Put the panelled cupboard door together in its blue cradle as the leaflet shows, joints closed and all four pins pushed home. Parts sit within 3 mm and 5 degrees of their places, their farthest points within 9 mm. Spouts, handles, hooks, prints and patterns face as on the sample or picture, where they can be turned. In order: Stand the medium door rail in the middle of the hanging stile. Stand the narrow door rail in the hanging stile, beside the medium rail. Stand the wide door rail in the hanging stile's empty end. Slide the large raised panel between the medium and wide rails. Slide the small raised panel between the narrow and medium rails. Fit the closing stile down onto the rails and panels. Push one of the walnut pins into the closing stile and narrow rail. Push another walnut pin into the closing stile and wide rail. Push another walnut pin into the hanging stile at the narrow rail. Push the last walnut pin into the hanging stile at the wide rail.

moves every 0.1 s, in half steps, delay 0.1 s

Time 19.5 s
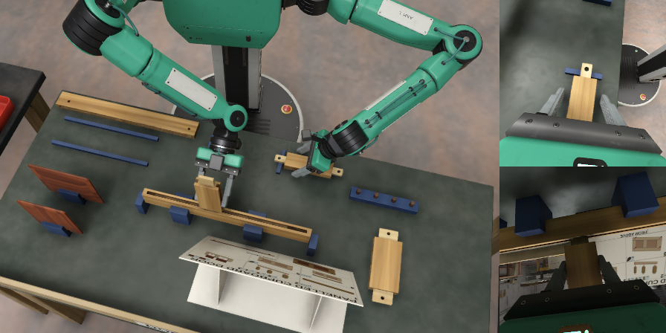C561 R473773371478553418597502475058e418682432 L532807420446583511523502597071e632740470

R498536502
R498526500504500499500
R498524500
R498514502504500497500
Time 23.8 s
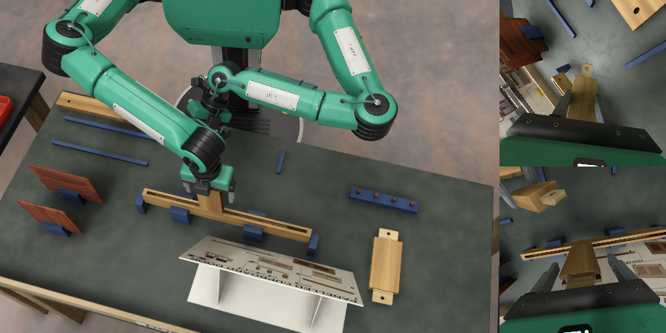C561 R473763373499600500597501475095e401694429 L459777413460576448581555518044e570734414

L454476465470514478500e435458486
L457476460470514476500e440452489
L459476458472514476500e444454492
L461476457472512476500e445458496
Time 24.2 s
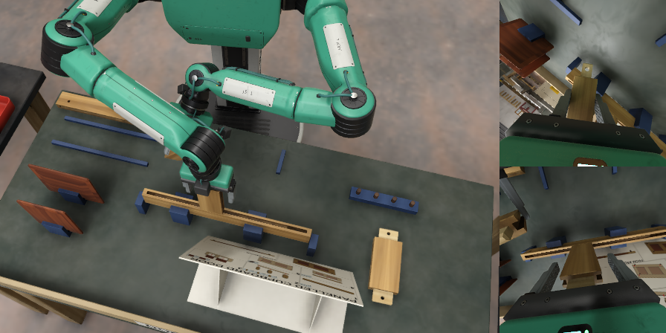C561 R473763373499600500597501475095e401694429 L449773405466569437590543498044e556725411

L463474455472512476500
L462478453474512474500
L462476451474510474500
L465482455476510473500e446466504
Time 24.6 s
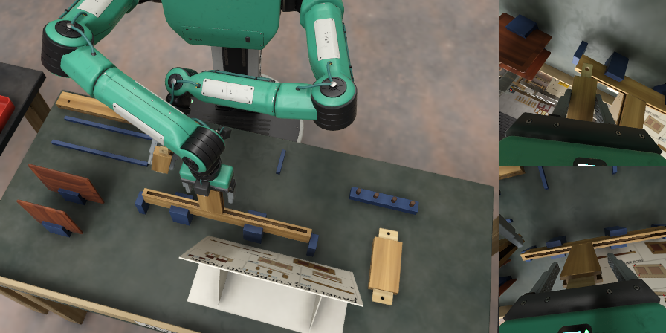C561 R473763373499600500597501475095e401694429 L441768394472562427596523483044e545716410

L467488458478508475500e448470506
L470494464481506479500
L480502475485504484500
L490502485490504489500
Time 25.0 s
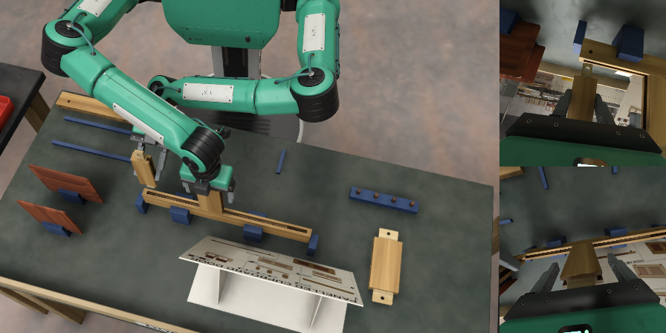C561 R473763373499600500597501475095e401694429 L434767385478554419597503476044e534710411

hold
L498498502
hold
hold
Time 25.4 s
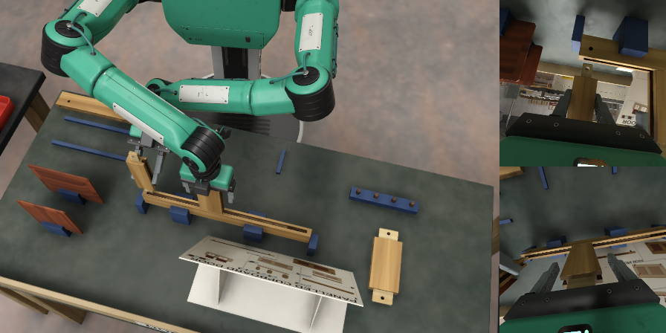C561 R473763373499600500597501475095e401694429 L433767384479553418597499475044e531710412

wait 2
R502498502 L502498502
hold
L503498504
R502498502
hold
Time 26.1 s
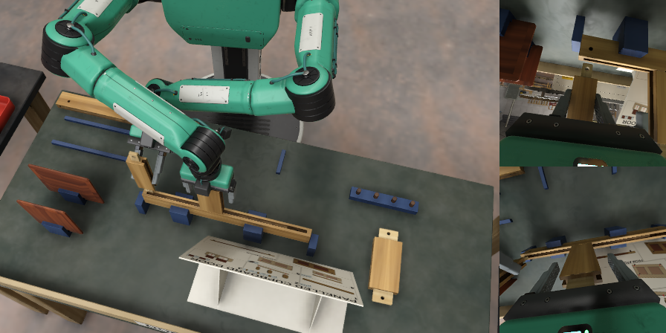C561 R473763373499600500597501475095e401694429 L433767384479553418597500475044e531710412

hold
R501512504 L502502500
R501522504 L502506498500498500500
R500520502 L500512498
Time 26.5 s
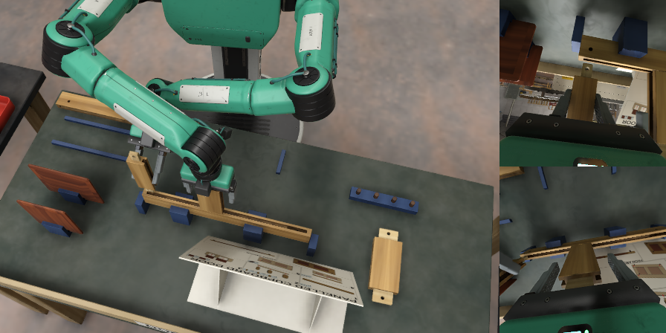C561 R474764373499600500597501475095e401695428 L433767384479553418597500475044e531710412

R500520502 L500516498
L501522496
L501524496502500502500e498512498
L500526498
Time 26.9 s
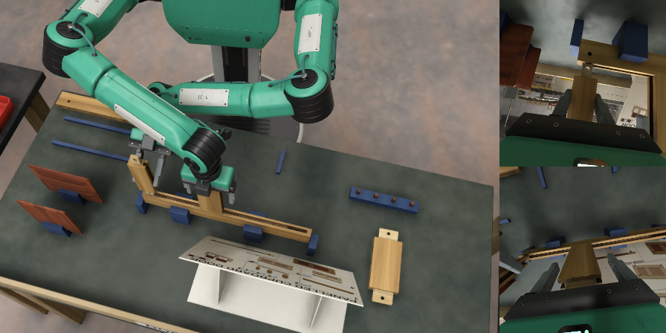C561 R474765373499600499597501475095e401695428 L433770384480553418597499476044e531713411

L500532498
hold
hold
hold
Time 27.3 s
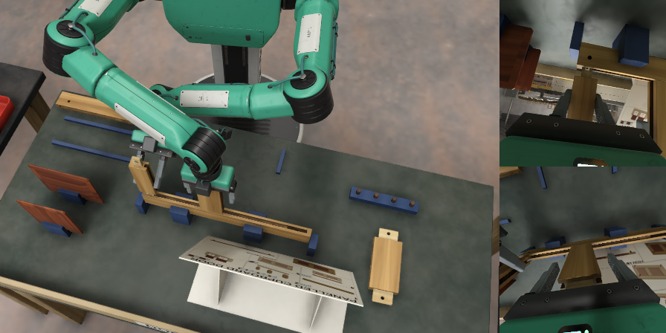C561 R474765373499600499597501475095e401695428 L433772383479552417597500476044e530714411

L508518497503498491500
L513518494502496488500
R498522502 L517520493502496486500
R498524500 L523520490502496484500
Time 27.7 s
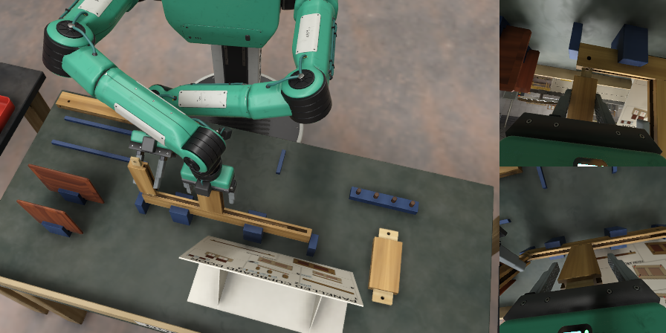C561 R474765373499600499597501475095e401695428 L433773383481552417597498476044e530713411

R498526500 L523522490
L521524491504494485500
L515528492507496491500
L509532493508496497500
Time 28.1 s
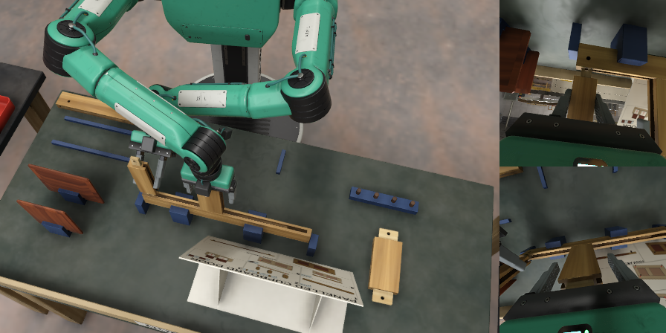C561 R473765373498600499597501475095e402696428 L433773384481553417597497476044e529713411

L505528493508498501500
L499522496506500501500
hold
L500518498504500499500
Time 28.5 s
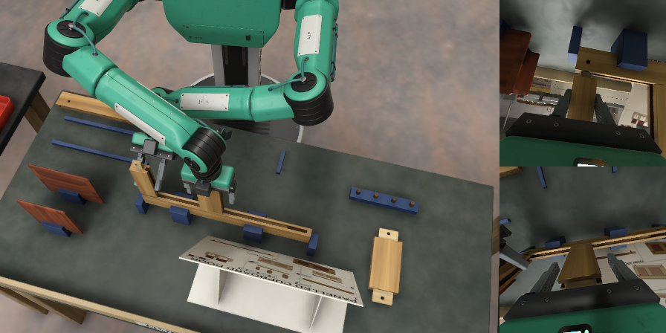C561 R474765373499600499597501475095e401696428 L433775383480554419597500476043e531716411

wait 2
R500524502 L500528498e498512498
L500540498e496518499
R500528502 L500546498e494522499
R500534502 L499546496506500499500e496522499
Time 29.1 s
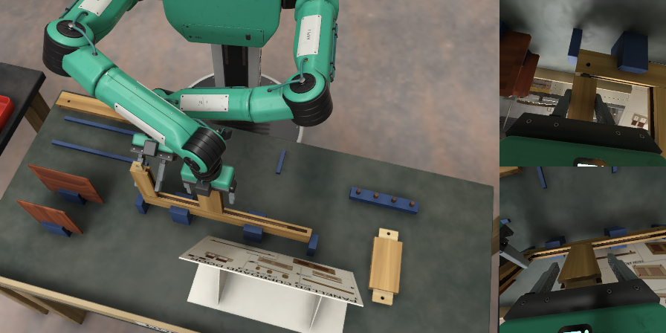C561 R474765373499600499597501475095e401695428 L433777383480554418597500476043e530716411

L499540496
R498532500 L499538496
R498520498 L502524498506500499500
R498510498 L502512500504500499500
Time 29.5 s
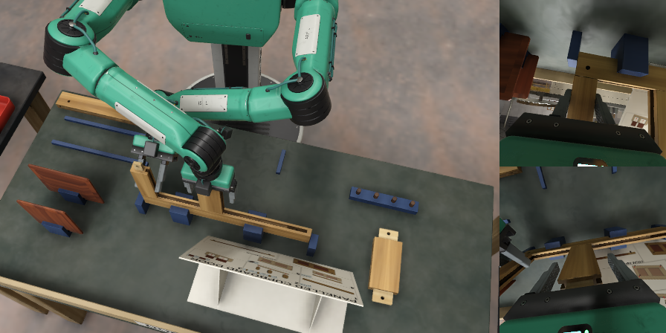C561 R474765373499600499597501475095e401696428 L433778383480553418597500476043e529717411

R498508500 L502508500502500500500
hold
hold
hold
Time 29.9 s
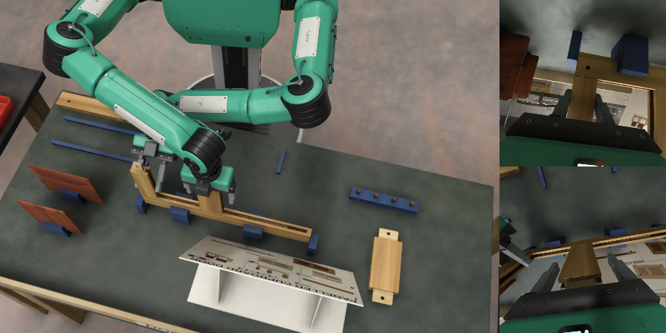C561 R474764373499600499597501475095e401695428 L433778383480553418597500476043e529717411

L502508500502500500519
hold
hold
hold
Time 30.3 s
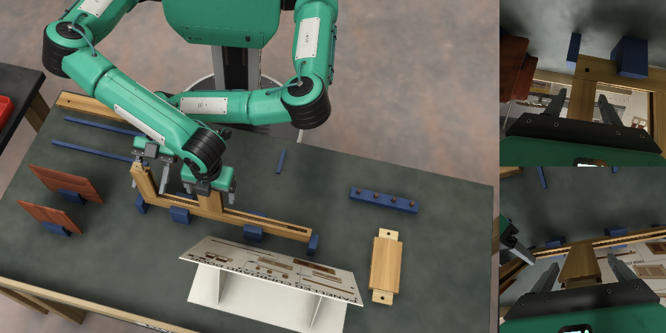C561 R474764373499600499597501475095e401695428 L433779383480554418597500476062e529717411

L500498502
hold
R500510502
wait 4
L500502500
hold
hold
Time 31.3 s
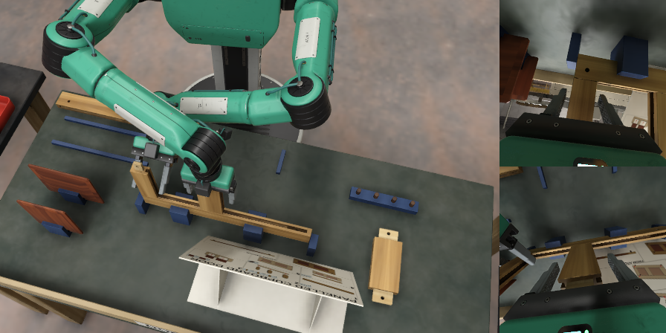C561 R474764373499600499597501475095e401695428 L433779383480554418597500476062e529717411

hold
L503498508500500500538
L507500519
L515500532
L524502541504500499500e512492500
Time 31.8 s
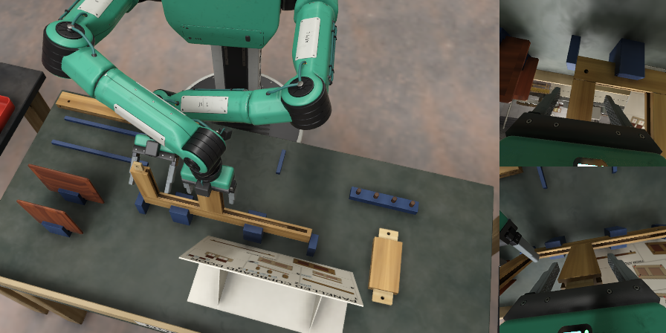C561 R474764373499600499597501475095e401695428 L434779386480554418597500476097e530717411

Re504502499 L543502542508500499500
L560504535510500498500
L578506522514500496500
L590508508517500495500
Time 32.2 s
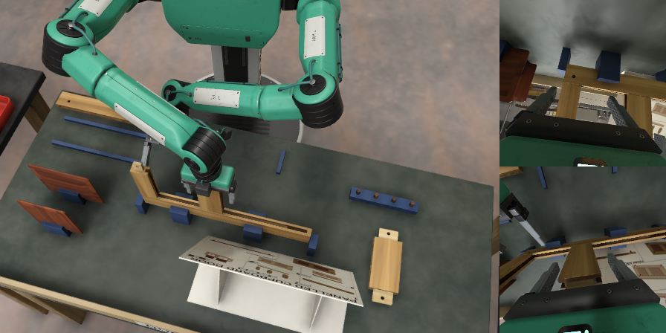C561 R474764373499600499597501475095e401694428 L444780393480559421597500476100e536715411

L599508499519500495500e606488508
L604510494519500495500e612484515
L608510490521498495500e613490521
L609510485521498495500e618492528
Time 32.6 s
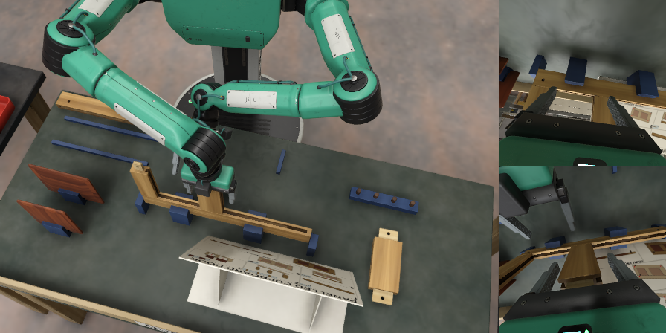C561 R474764373499600499597501475095e401695429 L465782393482570430597500476100e557713412

L609510483521500495500e615492537
L607512484523500494500e612492543
L606510482523498494500e600494547
L606510480521498495500e593496550
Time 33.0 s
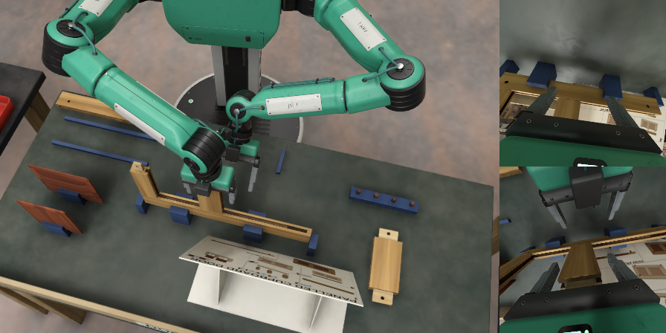C561 R474764373499600499597501475095e401694429 L488784390485581443597501476100e582711420

L606510476521500495500e583496552
L603512474521500495500
L605510472521498495500
L605510470521498495500
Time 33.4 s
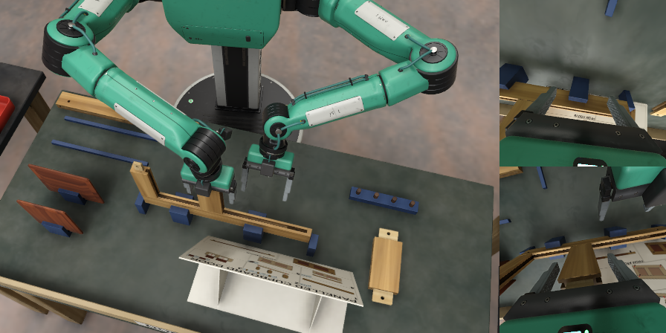C561 R474764373499600499597501475095e401694429 L511787384488589456597501476100e601711431

L602508468523500494500e547500541
L600508466521500495500
L599506462521498493500
L599508460521498493500
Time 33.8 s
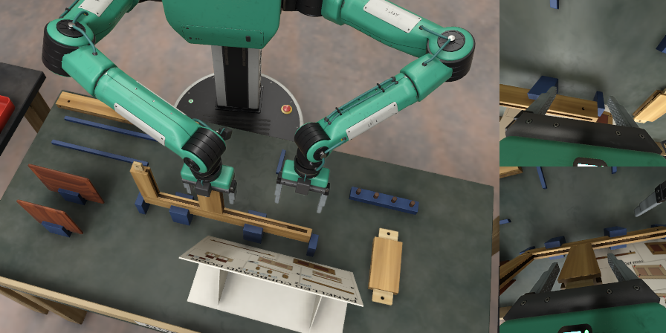C561 R474764373499600499597501475095e401694429 L533789377492595471597502477100e612712441

L596508455521500495500e509506509
L594508453521500495500e497504496
L594506451521500493500e493506491
L592506452519500493500e488508486
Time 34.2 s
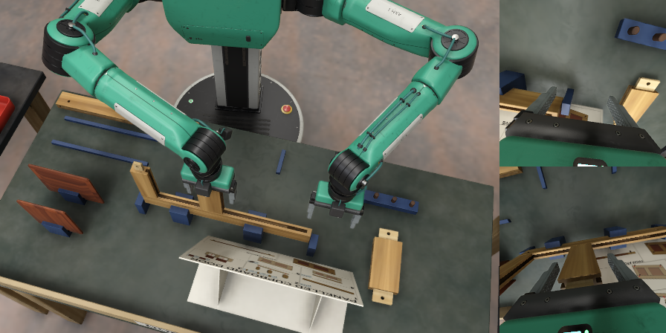C561 R474764373499600499597501475095e401694429 L553791368495599488597502478100e615713443

L592506452519498493500e480512477
L590506452519498493500e471510468
L586510452519500493500e464514463
L582514455517500493500e459518460
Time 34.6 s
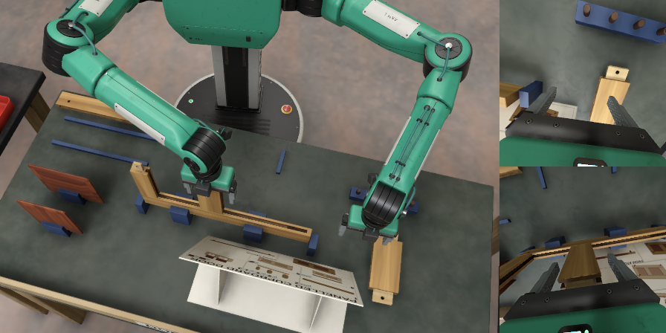C561 R474764373499600499597501475095e401694429 L573792357499600502598501479100e612715439

L573520460516500496500e457524460
L558524471512500496500e460528462
L537524480507500495500e465524469
L519518491503500495500
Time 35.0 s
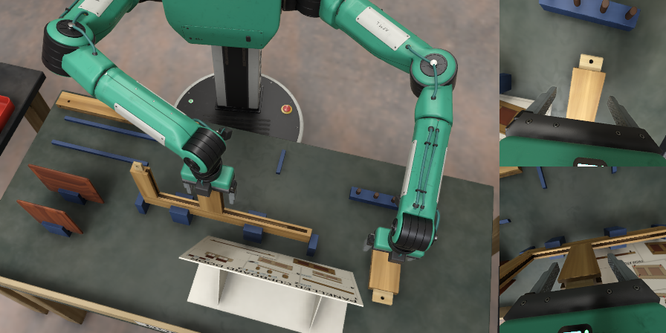C561 R474764373499600499597501475095e401694429 L588797349502599513598501479100e604720432

L508508497
hold
hold
hold
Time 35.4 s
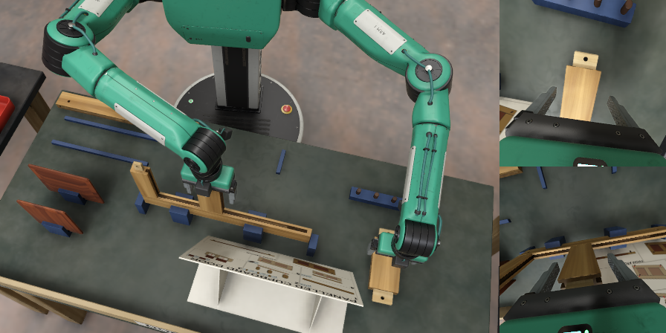C561 R474764373499600499597501475095e401694429 L589799348503599514598500479100e602721430

hold
hold
L496496501
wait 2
L498498502
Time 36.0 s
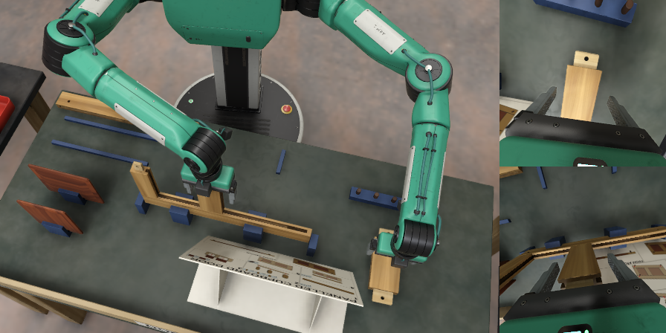C561 R474764373499600499597501475095e401694429 L589799348503599514598500479100e602721430

hold
L498500502
L498504502
L497512505
L497522507502498500500
L497532509
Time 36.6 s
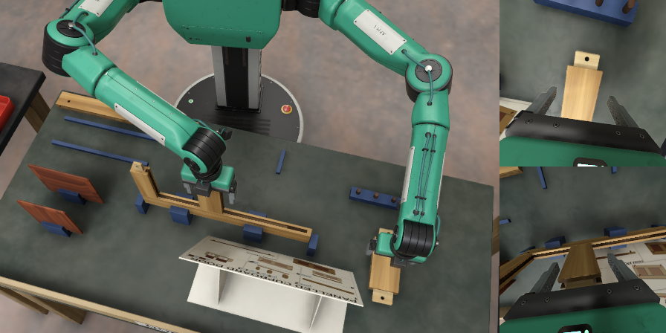C561 R474764373499600499597501475095e401694429 L589800349503599514598500479100e602722430

L497534507
L497528505
L499520504
L498512502
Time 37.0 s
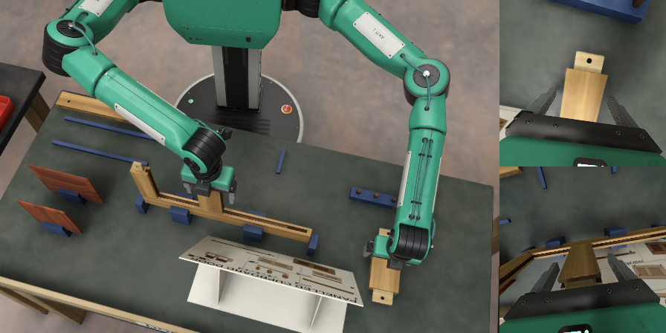C561 R474764373499600499597501475095e401694429 L588807350503599515598500479100e601725430

L498504502
hold
L500498502
hold
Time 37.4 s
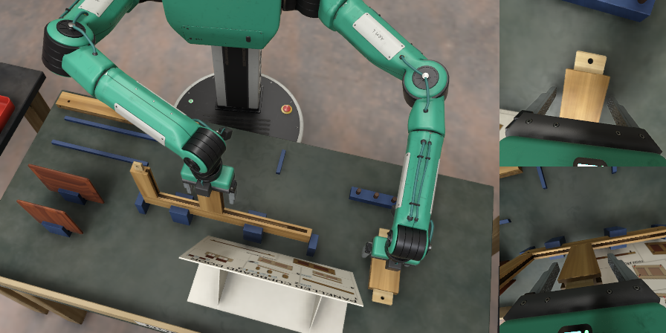C561 R474764373499600499597501475095e401694429 L588809350503599515598500479100e601726429

hold
hold
L498498502500500500460
L498498502500500500460
L498498500500500500460
